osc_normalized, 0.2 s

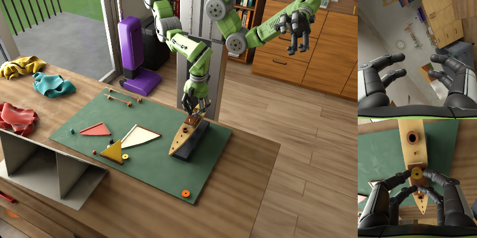R 440 204 155, 7 -1 -100, 10 99 0, 23, tips 18 -20 146, 18 20 147, -18 8 143, -18 -8 143. L 342 481 492, 100 0 -9, -8 50 -86, 46, tips 18 31 131, 18 -31 131, -18 -31 131, -18 31 131. Base. Camera 1243 535 935, -65 -32 -69, -45 89 1

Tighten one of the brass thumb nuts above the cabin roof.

[-0.005, 0.035, 0.020, -0.001, 0.003, 0.563, 0.55, -0.001, -0.013, 0.000, 0.000, 0.014, 0.001, 0.000, 0.016, -0.003, 0.000, -0.018, -0.003, 0.000, 0.000, 0.000, 0.000, 0.000, 0.000, 0.27, 0.000, 0.000, 0.000, 0.000, 0.000, 0.000, 0.000, 0.000, 0.000, 0.000, 0.000, 0.000, 0.000, 0.000, 0.000]
